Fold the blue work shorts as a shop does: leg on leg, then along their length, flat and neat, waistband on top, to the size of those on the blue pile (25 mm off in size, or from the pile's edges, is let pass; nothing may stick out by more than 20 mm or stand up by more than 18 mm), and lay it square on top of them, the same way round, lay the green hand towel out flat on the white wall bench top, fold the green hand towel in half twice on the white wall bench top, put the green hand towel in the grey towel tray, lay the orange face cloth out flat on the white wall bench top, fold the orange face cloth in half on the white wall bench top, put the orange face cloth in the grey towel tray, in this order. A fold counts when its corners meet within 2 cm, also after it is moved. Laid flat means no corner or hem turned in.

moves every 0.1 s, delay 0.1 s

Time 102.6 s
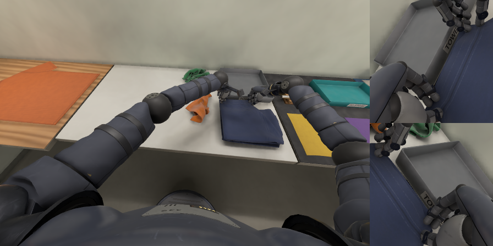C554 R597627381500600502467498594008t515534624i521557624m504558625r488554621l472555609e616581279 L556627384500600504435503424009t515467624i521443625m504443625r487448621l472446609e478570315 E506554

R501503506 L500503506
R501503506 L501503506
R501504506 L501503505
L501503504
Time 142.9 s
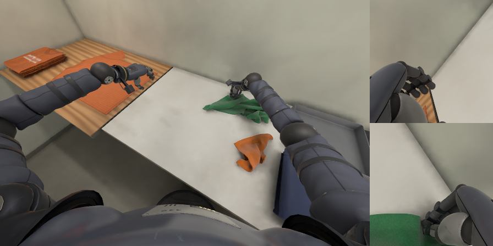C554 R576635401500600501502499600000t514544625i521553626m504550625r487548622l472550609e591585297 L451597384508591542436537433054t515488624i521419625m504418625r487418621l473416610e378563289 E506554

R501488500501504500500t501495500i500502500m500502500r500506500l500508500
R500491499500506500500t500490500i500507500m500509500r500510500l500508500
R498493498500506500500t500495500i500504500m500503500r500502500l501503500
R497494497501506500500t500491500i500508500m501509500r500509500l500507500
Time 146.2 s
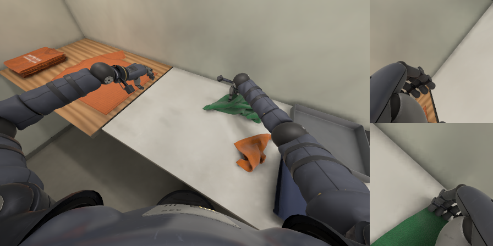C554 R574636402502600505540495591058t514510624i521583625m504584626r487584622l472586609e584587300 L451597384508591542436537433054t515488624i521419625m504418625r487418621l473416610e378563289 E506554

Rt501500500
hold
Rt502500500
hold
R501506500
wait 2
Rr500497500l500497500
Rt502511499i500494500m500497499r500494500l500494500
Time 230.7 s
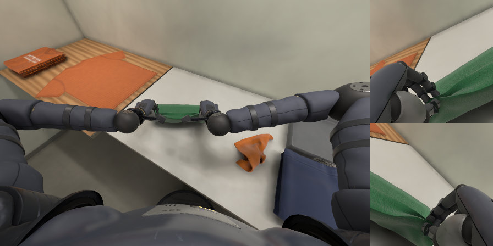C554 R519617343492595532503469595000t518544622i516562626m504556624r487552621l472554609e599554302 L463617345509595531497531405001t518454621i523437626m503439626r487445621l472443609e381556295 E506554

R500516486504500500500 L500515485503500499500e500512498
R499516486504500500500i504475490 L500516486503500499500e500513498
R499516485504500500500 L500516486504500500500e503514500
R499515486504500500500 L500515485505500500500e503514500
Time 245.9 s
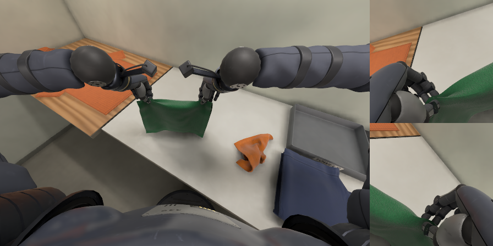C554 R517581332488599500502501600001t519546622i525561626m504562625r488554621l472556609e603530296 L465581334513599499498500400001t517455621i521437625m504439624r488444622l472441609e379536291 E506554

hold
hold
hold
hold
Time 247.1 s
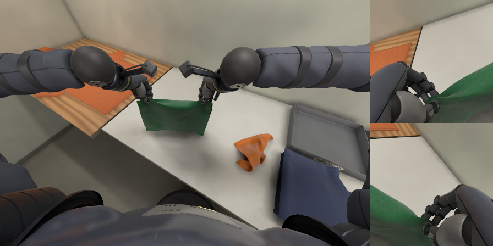C554 R517581332488599500502501600001t519546622i525561626m504562625r488554621l472556609e603530296 L465581334513599499498500400001t517455621i521437625m504439624r488444622l472441609e379536291 E506554

hold
hold
hold
hold
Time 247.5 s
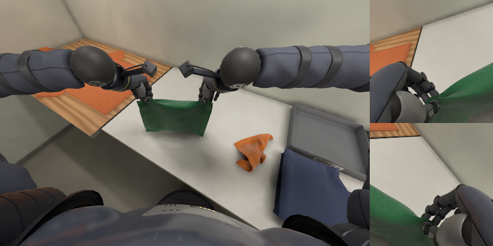C554 R517581332488599500502501600001t519546622i525561626m504562625r488554621l472556609e603530296 L465581334513599499498500400001t517455621i521437625m504439624r488444622l472441609e379536291 E506554

hold
hold
hold
hold
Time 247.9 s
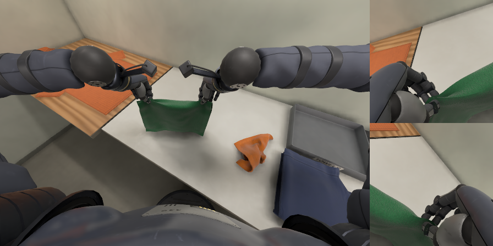C554 R517581332488599500502501600001t519546622i525561626m504562625r488554621l472556609e603530296 L465581334513599499498500400001t517455621i521437625m504439624r488444622l472441609e379536291 E506554

hold
hold
hold
hold
hold
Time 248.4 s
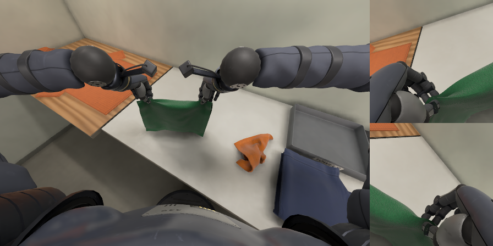C554 R517581332488599500502501600001t519546622i525561626m504562625r488554621l472556609e603530296 L465581334513599499498500400001t517455621i521437625m504439624r488444622l472441609e379536291 E506554

hold
hold
hold
R502508501498501500500 L501508502498500500500
R503516503497501500500 L502516505496501501500e503502505
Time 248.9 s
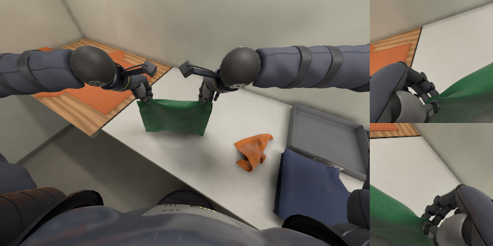C554 R517582333488599499503502600001t519546622i525561626m504562625r488554621l472556609e603531297 L465582334513599498498499400001t517455621i521437625m504439624r488444622l472441609e379537292 E506554

R503520506496502500500 L503519509496502501500e504502506
R502518508496502500500 L503517512496502500500
R501514511496501500500 L502515514496501500500
R501511515496500500500t501526485e497504503 L501512516497500500500
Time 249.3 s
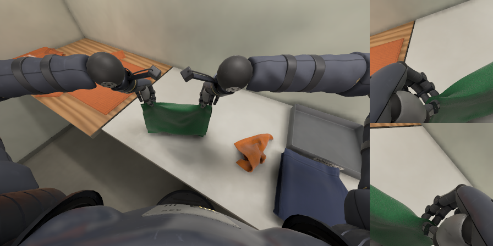C554 R518589336488599493505507600001t519546622i525561626m504562625r488554621l472556609e602535298 L466589338512599492495492400001t517455621i521437625m504439624r488444622l472441609e381538294 E506554

R502510518497500500500 L502509518497500500500
R503509519497500501500 L502508519497500500500
R503509519497500501500 L502509519497500500500
R502509519498500500500 L502509518497500500500
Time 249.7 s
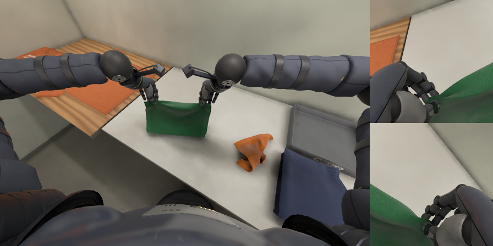C554 R519594344487598488505513599001t519546622i525561626m504562625r488554621l472556609e601537299 L467593346512598487495487401001t517455621i521438625m504439624r488444622l472441609e384540298 E506554

R501510518498500500500 L502510517497500500500
R501511517497500500500 L501511517497500500500
R502512516496500500500 L501513516497500500500
R502513516497500500500 L502513516497499500500
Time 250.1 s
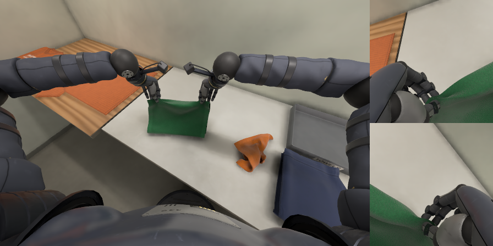C554 R520598351487598483505517598001t519546622i525561626m504562625r488554621l472556609e599541301 L468598354512598482495483402001t517455622i521438625m504439624r488444622l472441609e388542302 E506554

R501515515497500500500 L502514515497499500500
R501515515497500500500e494505504 L501514515497500500500
R502515514497500501500 L501515514497500500500
R502514514497500501500 L501515514497500500500e511503509
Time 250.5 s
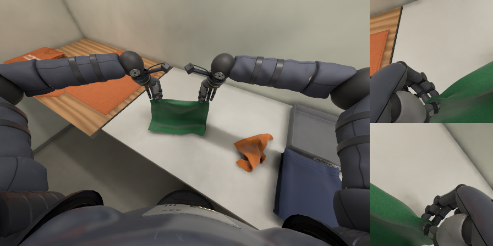C554 R520605357487597478504522597001t519546622i525561626m504562625r488554621l472556609e596544303 L468605360512597477496478403001t517455622i521438625m504440624r488444622l472441609e392544306 E506554

R502515514497500500500 L502515514497500500500
R502515514498500500500 L502515514497500500500
R501516514497500500500m500489496 L501516514497500501500
R501515515497500500500 L501515515497500500500
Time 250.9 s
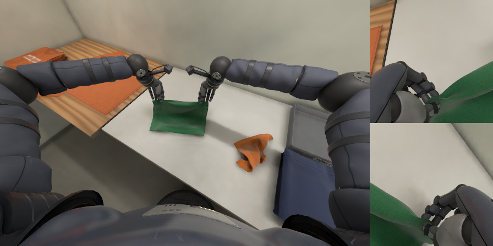C554 R521612364487596474504527596001t519546622i525561626m504562625r488554621l472556609e592548305 L469611366511596473496473404001t517455622i521438625m504440624r488443622l472441609e397547309 E506554

R501515515497500500500 L501515514497500500500
R501514514497501500500t501527485i495478491 L502514514497500500500
R502515514497501500500 L502515514497500500500
R502515514497500500500l500499500 L502515515497500500500
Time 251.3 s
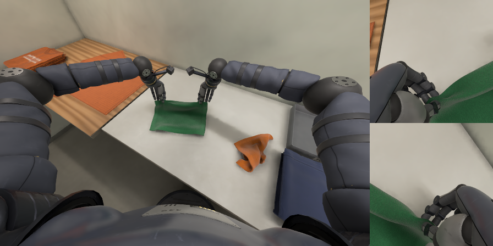C554 R521618370487594469505532595000t519545622i526560626m504562626r488554621l472556609e587553308 L470618372511594468495468405001t517455622i521438625m504440624r488444622l472441609e402550313 E506554

R501515514496500500500r500499500 L501515514496500500500
R501515514496500500500 L501515514496500500500
R501515514496500501500t503527485 L501515514496500501500
R502515515496500501500m501489495 L502515515496500501500
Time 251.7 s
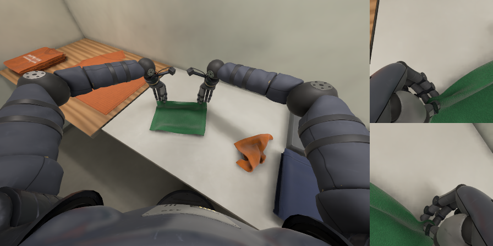C554 R522625376486592463504538593000t516546621i527558626m504562626r488553621l472555609e580558310 L470625378511592462495462408001t517456622i521438625m504440624r488444622l472441609e409554316 E506554

R502515516496500500500 L502515515496499500500
R502514516496500500500 L501514515496499500500
R502514516496500500500 L501514516496500500500
R501513515496500500500 L501512515496500500500
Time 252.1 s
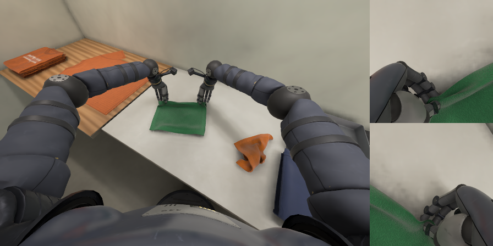C554 R523631382486589457504544590000t516547622i527558626m505562626r488553621l472555609e568563312 L471631385511589456496456410001t517456622i521438625m504440624r488444622l472441609e419559320 E506554

R501508509 L501508509497500500500
hold
hold
hold
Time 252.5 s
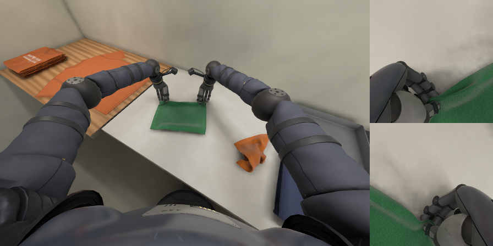C554 R523633385486588455504546589000t516547622i527558626m505562626r488553621l472555609e561564312 L471633387511588454496454411001t517456622i521438625m504440624r488444622l472441609e423561321 E506554

hold
hold
R500490496502500500500 L500490496503500500500e490489500
R499480491505500500500e532484500 L499480492505500500500
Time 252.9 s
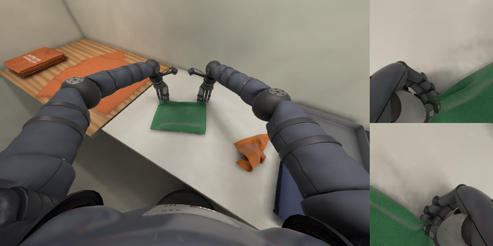C554 R523632384486589456504545589000t516547622i527558626m505562626r488553621l472555609e564563312 L471632386511589455496455411001t517456622i521438625m504440624r488444622l472441609e421559320 E506554

R500476488506500499500 L499476488505500500500
R499477487504500500500 L499477487504500500500
R499478488503500500500 L498478489504500500500
R499479489504500500500 L498478490504500500500
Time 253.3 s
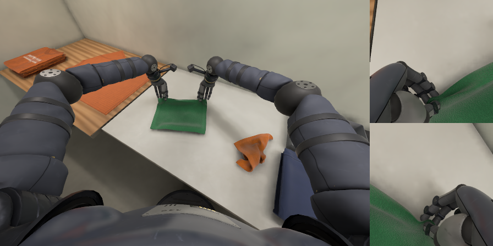C554 R522622379486592463504538592000t516547622i527559626m505562626r488553621l472555609e577556311 L471622382510592462496462408001t517456622i521438625m504440624r488444622l472441609e412553318 E506554

R499478489504500500500 L499478489504500500500
R499478488504500500500 L500478487504500499500
R499478488504500500500 L499478487504500499500
R499478488503500500500 L498478488503500500500
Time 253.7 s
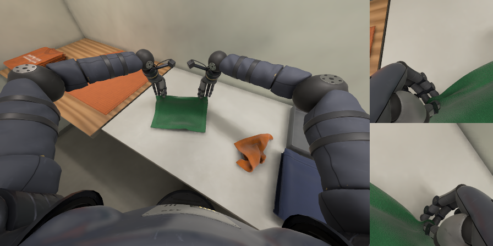C554 R522613375487594469505532595000t516547622i527559626m505562626r488553621l472555609e584550309 L470612377511594468496468405001t517455622i521438625m504440624r488444622l472441609e405548314 E506554

R499478488503500500500e512484495 L499478489503500500500l500501500e490486494
R499479488503500500500e511484495 L499479488503500500500
R499479487503500500500e510485495 L499479487503500500500
R499479487503499500500 L499479487503500500500i499520492
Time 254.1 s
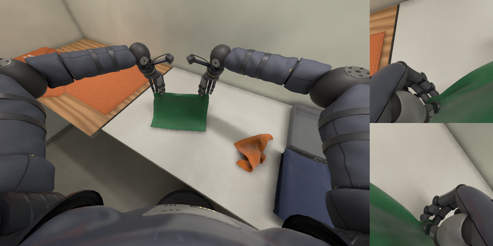C554 R521603370487596474505527596000t516547621i527559626m505562626r488553621l472555609e589544307 L470603372511596473496473404001t517455622i521438625m504440624r488444622l472442609e400543311 E506554

R499479487503499500500 L499479487503500500500
R499479486503500500500 L498479486503500500500
R498480485503500500500 L499480485503500500500
R498480485503500500500 L499480485503500500500
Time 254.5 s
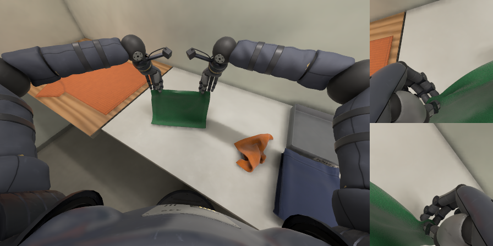C554 R521595364487597479504522597000t516547621i527559626m505562626r488553621l472555609e593539304 L469594366511597478496478403001t517455622i521438625m504440624r488444622l472442609e395539307 E506554

R499480486503500500500 L498480485502500500500
R499481485 L498480486502500499500
R499481485501500500500 L499481486
R498480485502500499500 L499481485502500500500e493490492
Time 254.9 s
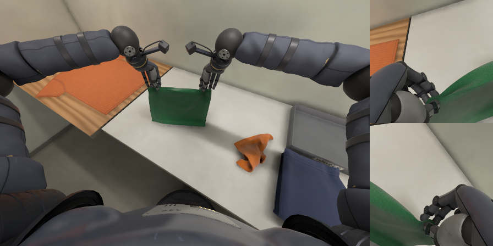C554 R520586358487597482505519598000t516547621i527559626m505562626r488553621l472555609e597535301 L468586360512597481496481402001t517455622i521438625m504440624r488443622l472442609e391536304 E506554

R498481485 L499481484e492489491
R499482484502500500500 L498481483502500500500
R499483482502500500500 L498483482502500500500
R498485481502500500500e505487493 L498485481502501500500
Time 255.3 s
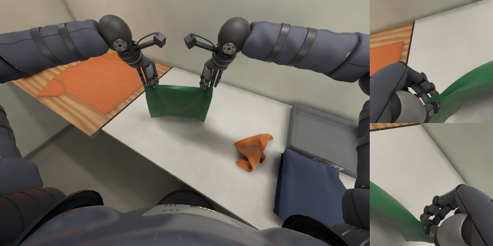C554 R520578351487598485505515599000t516547621i527559626m505562626r488553621l472555609e599530299 L468578353512598484496485401001t517455622i521438625m504440624r488444622l472442609e388533300 E506554

R497489479502500500500 L498489480502500500500
R497492477502499500500 L498492477502500500500
R498495476 L498495476
R498497476501500500500 L498497476
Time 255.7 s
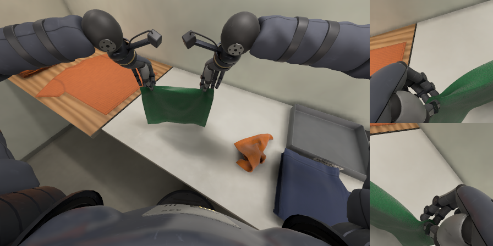C554 R519575341487599488504512599000t516547621i527559626m505562626r488553621l472555609e601527297 L467575344512598487496488401001t517455622i521438625m504440624r488444622l472442609e384532296 E506554

R498498476 L498498476500500500500
R498499476 L498499476
R498499476 L497499476501500500500e493497490
R497499476 L498499476e493496490
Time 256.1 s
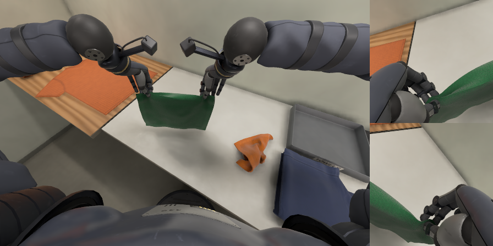C554 R518574331487599489505512599000t516547621i527559626m505562626r488553621l472555609e603525295 L466574333512599488496489401001t517455622i521438625m504440624r488444622l472442609e381531292 E506554

R497499475500500500500 L498499476
R498499477 L498499477
R499499486 L498499486
hold
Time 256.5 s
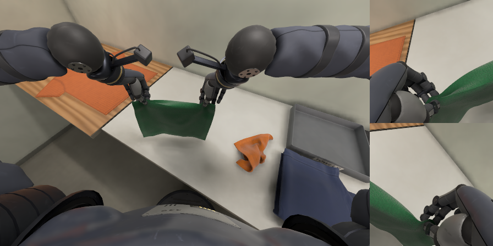C554 R517574322487599489505511599000t516547621i527559626m505562626r488553621l472555609e603524294 L465574325512599489496489401001t517455622i521438625m504440624r488444622l472442609e379531289 E506554

hold
hold
hold
hold
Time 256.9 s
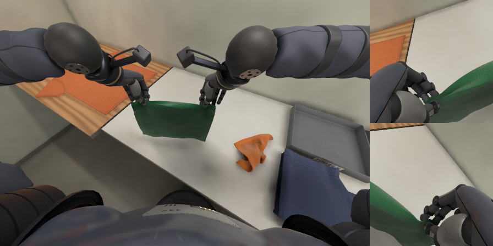C554 R517574322487599489505512599000t516547621i527559626m505562626r488553621l472555609e603524294 L465574324512599488496489401001t517455622i521438625m504440624r488444622l472442609e379531289 E506554

L500500499
hold
hold
hold
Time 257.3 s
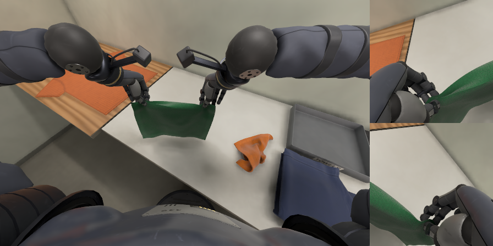C554 R517574322487599489505512599000t516547621i527559626m505562626r488553621l472555609e603524294 L465574324512599488496489401001t517455622i521438625m504440624r488444622l472442609e379531289 E506554

hold
R500500500501500500500
hold
hold
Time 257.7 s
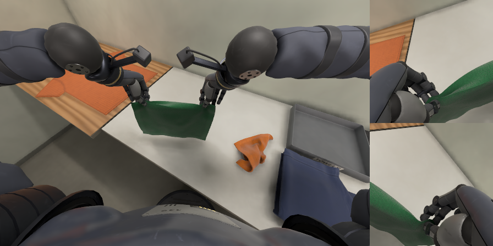C554 R517574322487599490505511599000t516547621i527559626m505562626r488553621l472555609e603524294 L465574324512599488496489401001t517455622i521438625m504440624r488444622l472442609e379531289 E506554

hold
hold
hold
hold
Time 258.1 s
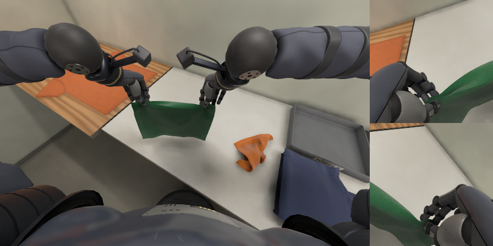C554 R517574322487599490505511599000t516547621i527559626m505562626r488553621l472555609e603524294 L465574324512599488496489401001t517455622i521438625m504440624r488444622l472442609e379531289 E506554

hold
hold
hold
hold
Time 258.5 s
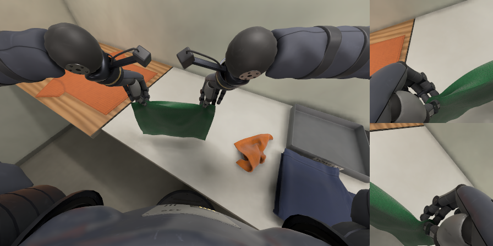C554 R517574322487599490505511599000t516547621i527559626m505562626r488553621l472555609e603524294 L465574324512599488496489401001t517455622i521438625m504440624r488444622l472442609e379531289 E506554

hold
hold
hold
hold
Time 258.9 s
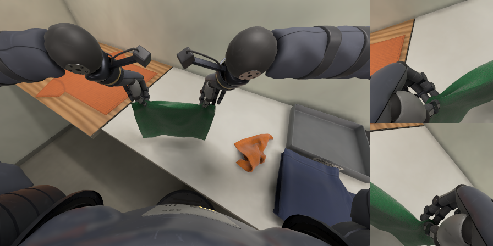C554 R517574322487599490505511599000t516547621i527559626m505562626r488553621l472555609e603524294 L465574324512599488496489401001t517455622i521438625m504440624r488444622l472442609e379531289 E506554

hold
hold
hold
hold
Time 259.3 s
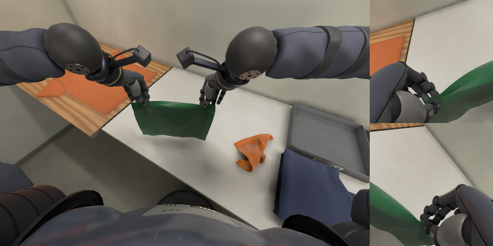C554 R517574322487599490505511599000t516547621i527559626m505562626r488553621l472555609e603524294 L465574324512599488496489401001t517455622i521438625m504440624r488444622l472442609e379531289 E506554

hold
R500501500 L500501501
R500506504499500500500 L501505504
R501511508e499505502 L501511509499500500500
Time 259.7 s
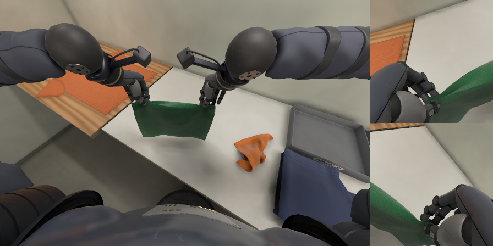C554 R517575323487599489505511599000t516547621i527559626m505562626r488553621l472555609e603524295 L465575325512599488495489401001t517455622i521438625m504440624r488444622l472442609e379532289 E506554

R502513512499500500500e500506502 L501513512
R501512513e500505502 L501513513
R501511514499500500500 L502511514499500500500
R501510514 L501510514
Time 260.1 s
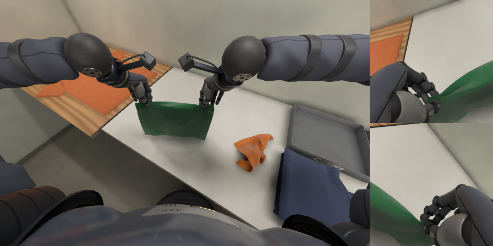C554 R517580328488598488505513599000t516547621i527559626m505562626r488553621l472555609e602527296 L466580331512598486495487401001t517455622i521438625m504440624r488444622l472442609e380534292 E506554

R502509515499500500500 L501509515499500500500
R502509515498500500500 L502508515499500500500
R502508516 L502507516499500500500
R502507516499500500500 L502507516499500500500
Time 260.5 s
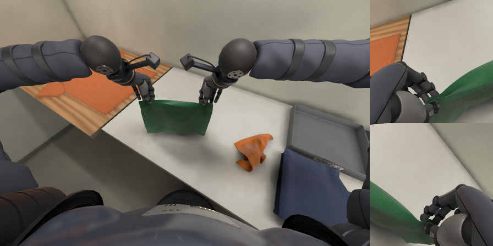C554 R518584335488598485505515599000t516547621i527559626m505562626r488553621l472555609e602530297 L466584337512598484495485401001t517455622i521438625m504440624r488444622l472442609e382535294 E506554

R502507516 L501507516499500500500
R502507516499500501500 L501507516
R501507516 L502507516499500500500e505499506
R502507516499500500500 L502507516
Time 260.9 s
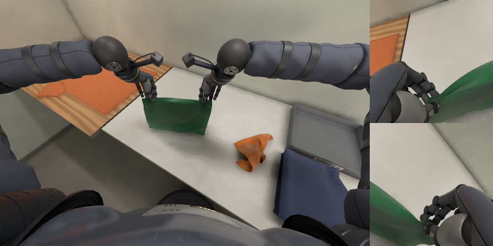C554 R519587342487598484504517598000t516547621i527559626m505562626r488553621l472555609e601533298 L467587344512598483495483402001t517455622i521438625m504440624r488444622l472442609e385536298 E506554

R502507516 L501507516499499500500
R501508515499500500500 L501508515
R501508515 L502508515499500500500
R502508515499500500500 L502509515
